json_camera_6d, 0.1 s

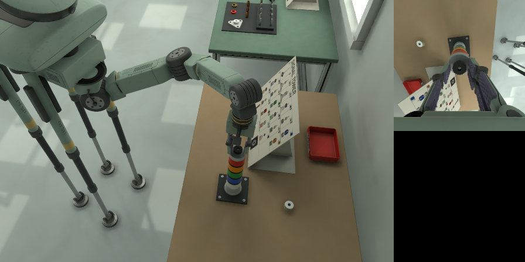R 136 53 1057, 2 62 78, -96 -20 19, 38. Base. Camera 1147, -2 -62 -78
{"arm": {"position": [0.136, 0.053, 1.057], "rotation": [-0.274, 0.755, -0.596, -0.962, -0.199, 0.189], "gripper": 0.038}, "base": [0.000, 0.000, 0.000]}

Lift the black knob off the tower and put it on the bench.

{"arm": {"position": [0.136, 0.053, 1.057], "rotation": [-0.712, 0.559, -0.426, -0.702, -0.546, 0.458], "gripper": 0.038}, "base": [0.000, 0.000, 0.000]}
